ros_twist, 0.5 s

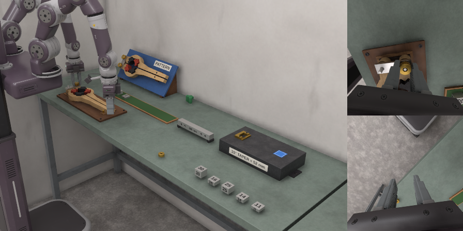R 208 -432 193, -1 1 -100, 61 79 0, 38. L 413 216 68, 0 0 -100, 94 -34 0, 26. Base. Camera -688 -1811 961, 60 66 -44, 74 -67 0

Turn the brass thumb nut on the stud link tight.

right_twist: {linear: {x: 0.000, y: 0.000, z: 0.000}, angular: {x: 0.00, y: 0.00, z: 0.00}}
right_gripper: {position: 0.038}
left_twist: {linear: {x: -0.001, y: 0.000, z: 0.001}, angular: {x: -0.02, y: 0.00, z: -1.17}}
left_gripper: {position: 0.000}
cmd_vel: {linear: {x: 0.000, y: 0.000}, angular: {z: 0.000}}
